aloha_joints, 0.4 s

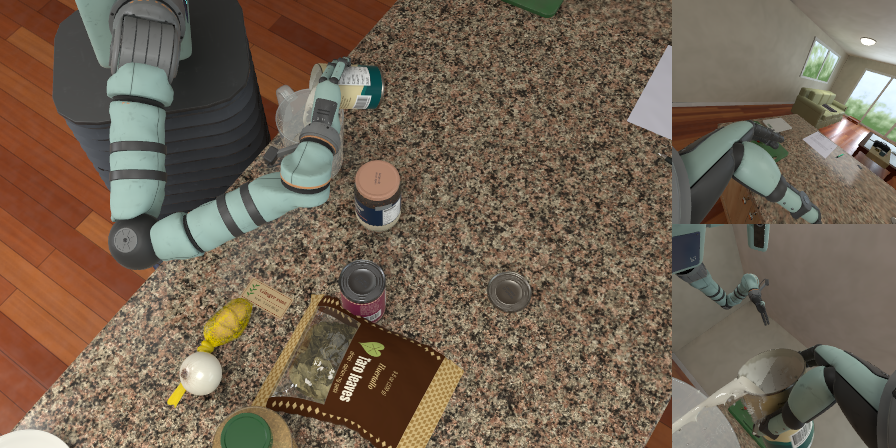R joints -19 61 29 121 -46 64 91, 332 -305 210, 36 73 -58, 26 51 82, 65, tips 12 -1 105, 17 77 105, 3 77 105. L joints 88 73 -27 142 -135 99 -67, 367 81 408, 31 -83 -46, -91 -40 10, 81, tips 13 10 103, 18 -89 104, 3 -89 105. Torso joints 282. Camera 268 -1093 1205, 2 47 -88, 99 -15 -6
[1.534, 1.267, -0.467, 2.475, -2.362, 1.734, -1.174, 1.00, 0.013, 0.010, 0.103, 0.018, -0.089, 0.104, 0.003, -0.089, 0.105, -0.334, 1.069, 0.515, 2.116, -0.810, 1.111, 1.585, 0.81, 0.012, -0.001, 0.105, 0.017, 0.077, 0.105, 0.003, 0.077, 0.105, 0.282]

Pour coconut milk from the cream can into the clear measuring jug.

[1.534, 1.267, -0.466, 2.475, -2.362, 1.734, -1.174, 1.00, 0.013, 0.010, 0.103, 0.018, -0.089, 0.104, 0.003, -0.089, 0.105, -0.362, 1.148, 0.517, 2.110, -0.793, 1.086, 1.704, 0.63, 0.014, 0.034, 0.102, 0.017, 0.053, 0.103, 0.004, 0.065, 0.103, 0.282]
